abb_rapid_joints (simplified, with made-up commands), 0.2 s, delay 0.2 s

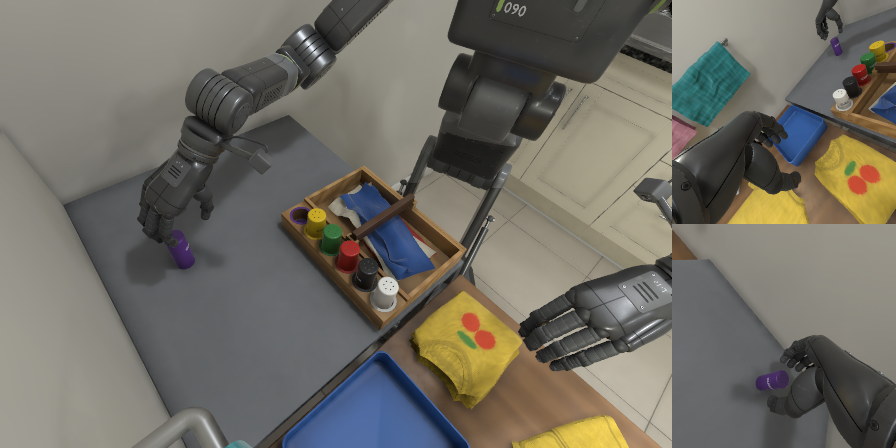R joints 36 30 -18 77 18 -72 16, 591 -378 123, -3 -13 -99, 99 -17 0, 55, tips 15 12 124, 21 82 126, 4 82 125, -13 82 121, -27 84 109. L joints 55 54 -63 101 73 -45 -4, 510 179 193, 12 -12 -98, -69 70 -17, 55, tips 15 -12 124, 21 -82 125, 4 -82 125, -13 -83 122, -27 -85 109. Torso joints 396. Base. Camera 810 -18 608, -58 -24 -78, -47 88 8
T_ROB_R: MoveAbsJ [36.1,30.4,-18.5,76.6,18.5,-71.7,16.4], v10, fine, tool0;
T_ROB_R: g_MoveTo 54.8;
T_ROB_R: Set_thumb [15.0,11.9,124.3];
T_ROB_R: Set_index [21.2,81.7,125.5];
T_ROB_R: Set_middle [3.9,81.6,125.1];
T_ROB_R: Set_ring [-12.6,81.9,121.3];
T_ROB_R: Set_little [-27.4,84.5,109.2];
T_ROB_L: MoveAbsJ [55.5,53.7,-63.3,101.0,73.4,-44.6,-4.3], v10, fine, tool0;
T_ROB_L: g_MoveTo 55.1;
T_ROB_L: Set_thumb [15.3,-11.7,124.4];
T_ROB_L: Set_index [21.0,-81.5,125.0];
T_ROB_L: Set_middle [4.0,-82.0,125.0];
T_ROB_L: Set_ring [-12.6,-82.7,121.5];
T_ROB_L: Set_little [-27.2,-84.6,109.3];
Set_torso [396.3];
Set_base [0.0,0.0,0.0];

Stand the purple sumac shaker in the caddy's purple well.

T_ROB_R: MoveAbsJ [37.7,30.9,-18.0,69.5,20.1,-66.4,12.7], v150, fine, tool0;
T_ROB_R: Set_thumb [15.1,12.4,124.3];
T_ROB_R: Set_index [21.2,81.9,125.5];
T_ROB_R: Set_middle [3.9,81.8,125.1];
T_ROB_R: Set_ring [-12.6,81.3,121.4];
T_ROB_L: g_MoveTo 55.5;
T_ROB_L: Set_thumb [14.6,-12.1,124.4];
T_ROB_L: Set_index [21.0,-81.3,125.0];
T_ROB_L: Set_middle [4.0,-82.2,125.0];
T_ROB_L: Set_ring [-12.8,-82.3,121.6];
Set_base [0.1,-0.1,0.0];
